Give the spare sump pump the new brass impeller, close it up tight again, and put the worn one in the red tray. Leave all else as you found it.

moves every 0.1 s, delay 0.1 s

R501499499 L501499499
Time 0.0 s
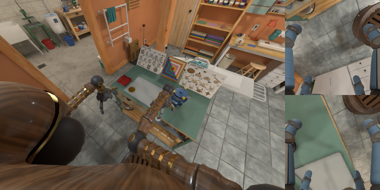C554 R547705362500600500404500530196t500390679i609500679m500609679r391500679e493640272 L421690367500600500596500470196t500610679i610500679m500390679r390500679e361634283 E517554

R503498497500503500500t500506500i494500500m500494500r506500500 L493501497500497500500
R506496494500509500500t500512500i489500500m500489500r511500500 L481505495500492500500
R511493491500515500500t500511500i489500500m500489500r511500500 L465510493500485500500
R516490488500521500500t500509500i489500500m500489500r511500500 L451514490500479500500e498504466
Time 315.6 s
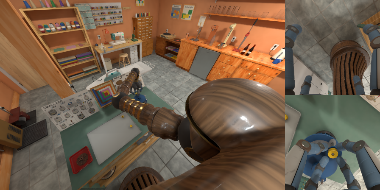C546 R482695448500600500586500550038t500471679i529500679m499529678r472500679e466611346 L383731151500600500424500566196t500610679i610500679m500390679r390500679e485646137 E464546

R501499500500451500500
R501499499500451500500e504508501
R502499499500451501500
R501499500499452501500
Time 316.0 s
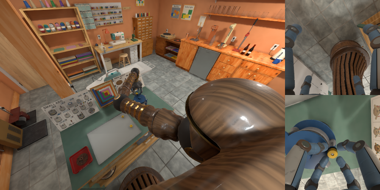C546 R482695448500600500529500596038t500471679i529500679m499529678r472500679e468614345 L383731151500600500425500566196t500610679i610500679m500390679r390500679e485646137 E464546

R501500500500452500500
R501500499500451500500e506509499
R501499499500451500500
R501499500500451500500
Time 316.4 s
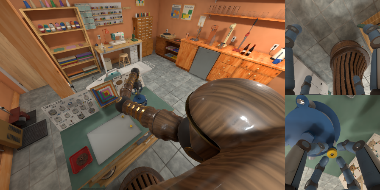C546 R482695448500600500456500590038t500471679i529500679m499529678r472500679e470619344 L383731151500600500424500566196t500610679i610500679m500390679r390500679e485646137 E464546

R502500499500452500500e507509500
R502500499500452500500
R501499500500451501500
R501500499500451500500e508509501
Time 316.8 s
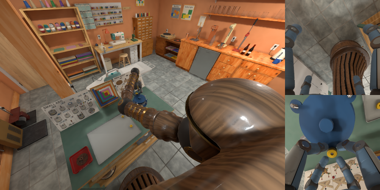C546 R482695448501600500407501536038t500471679i529500679m499529678r472500679e473624344 L383731151500600500424500566196t500610679i610500679m500390679r390500679e485646137 E464546

R501499499500451500500
R501499499500452500500
R502500499500452501500e509509501
R501500500500451501500t500503500i496500500m501498501r503500500
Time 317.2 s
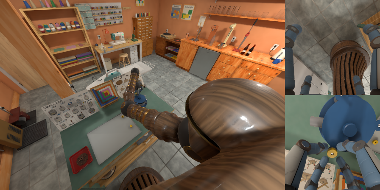C546 R482695448501600500407501463038t500471679i529500679m499529678r472500679e477628344 L383731151500600500424500566196t500610679i610500679m500390679r390500679e485646137 E464546

R501499500500450500500t500508500i491500500m501493501r509500500
R501499499500452500500t500507500i494500499m500494500r506500499e510508501
R501500499500469501500t500504498i493500497m500494497r507500497
R501499499500489501500t500507496i488500494m500489494r511500494
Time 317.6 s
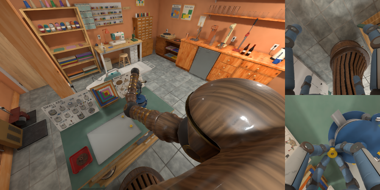C546 R482695448500600500454500411026t500477679i523500679m500523679r478500679e482632344 L383731151500600500424500566196t500610679i610500679m500390679r390500679e485646137 E464546

R501499499t500510495i484500493m500486493r515500493
Rt500508497i488499495m500490496r512500495
R500498499500503500500t500506498i491499496m500493497r509500496
R500499499500520500500
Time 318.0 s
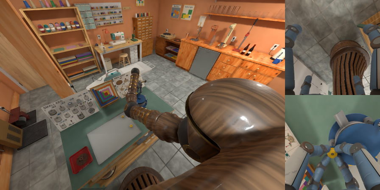C546 R482695448500600500457500410022t500479678i521500679m500520677r480500678e482633344 L383731151500600500424500566196t500610679i610500679m500390679r390500679e485646137 E464546

R501499500501539500500t500506497e491492500
R501499500500548500500t500507496i489500494m499492496r511499495
R500499499500549500500t500508496i487500493m499490495r512499494
R501499499500549500500t500509495i486501492m498489494r513499493e489489501
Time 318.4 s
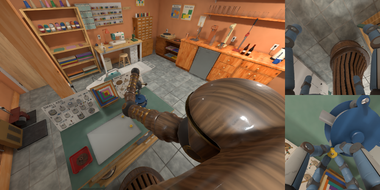C546 R482695448500600500414500448022t500479678i521499679m501520677r480501678e479630344 L383731151500600500424500566196t500610679i610500679m500390679r390500679e485646137 E464546

R501499499500549500500
R500499499500549500500r513498493
R500498499500549500500e489484502
R501498499500549500500
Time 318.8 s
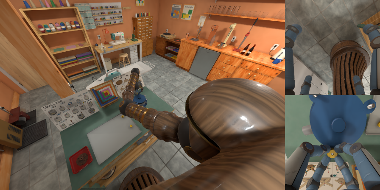C546 R482695448500600500402500521021t500479678i520500678m500520677r480500678e475626344 L383731151500600500424500566196t500610679i610500679m500390679r390500679e485646137 E464546

R500499499500549500500e490484503
R500498499500548499500
R500498499499548500500
R500498499500549500500e495489504
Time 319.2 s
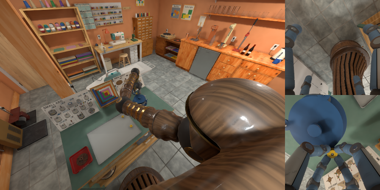C546 R482695448500600500442500581021t500479678i520500678m500520677r480500678e470620344 L383731151500600500424500566196t500610679i610500679m500390679r390500679e485646137 E464546

R501499499500549500500
R500499499500549500500
R500498499500549500500t500508496i487499494r514498493e495489503
R500498499500549500500
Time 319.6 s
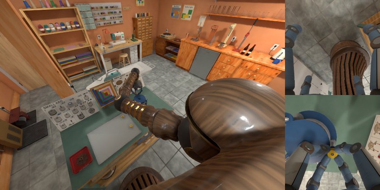C546 R482695448500600500513500599021t500479678i520500678m500520677r480500678e468616345 L383731151500600500424500566196t500610679i610500679m500390679r390500679e485646137 E464546

R500498499500548500500
R500499499500548500500e496489502
R500499499500549500500
R500499499500549500500
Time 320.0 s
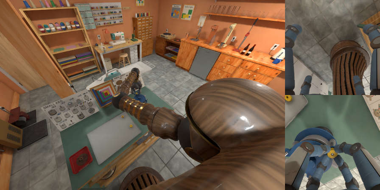C546 R482695448500600500577500564021t500479678i520500678m500520677r480500678e466611346 L383731151500600500424500566196t500610679i610500679m500390679r390500679e485646137 E464546

R500499499501549500500e497491502
R500499499501548500500
R500499499500547500500
R500499499500546500500
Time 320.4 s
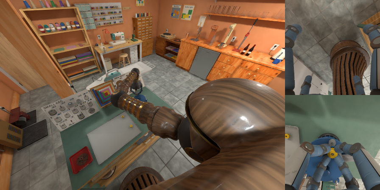C546 R482695448500600500600500495021t500479678i520500679m500520677r480500678e465607347 L383731151500600500424500566196t500610679i610500679m500390679r390500679e485646137 E464546

R500499499500546500500e498491503
R500499499500547500500
R500499500500547500500
R500498500501547500500t500505497i490500495m499492496r510498495e498491504
